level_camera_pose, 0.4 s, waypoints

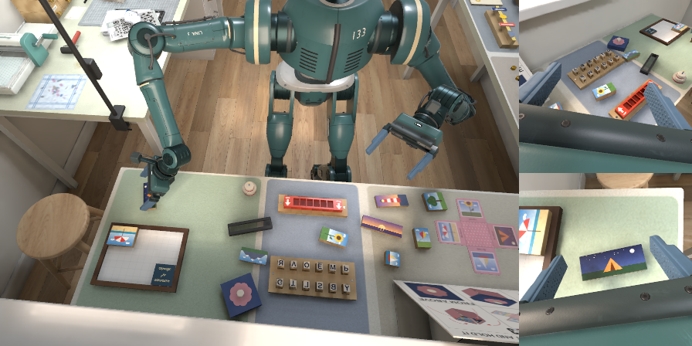R -381 855 442, -66 74 -13, -19 0 98, 110. L 312 652 412, -68 34 -65, -61 22 76, 110. Base. Camera 907, -2 86 51, 100 2 0
R405714361434574487481500598110 L578663353432534435439522576110 B500500500

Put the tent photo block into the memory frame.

R405721361434574488481499598110
